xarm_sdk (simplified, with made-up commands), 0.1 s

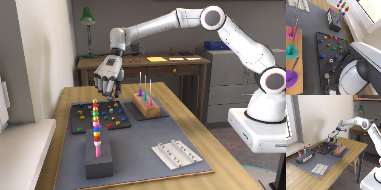R 732 -44 48, 1 -2 -100, 34 94 -2, 7, tips 24 46 155, 25 87 156, 9 62 105, -14 57 94, -30 55 85. Base. Camera 623 981 427, -2 -94 -33, -100 2 0
arm.set_servo_cartesian([732.2, -44.1, 48.2, -179.1, 1.0, 160.1])
arm.set_gripper_position(43)
arm.move_thumb(24.4, 46.2, 154.8)
arm.move_index(25.3, 87.1, 156.4)
arm.move_middle(8.9, 61.6, 105.2)
arm.move_ring(-13.8, 57.3, 93.6)
arm.move_little(-30.2, 55.5, 84.7)
base.move(0.0, 0.0, 0.0)

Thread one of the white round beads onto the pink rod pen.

arm.set_servo_cartesian([732.9, -44.7, 45.2, -179.9, 0.2, 161.6])
arm.move_thumb(24.3, 46.0, 154.8)
arm.move_index(25.3, 87.3, 156.9)
arm.move_middle(8.9, 62.3, 105.0)
arm.move_little(-30.0, 55.7, 84.7)
base.move(-0.1, 0.0, 0.0)
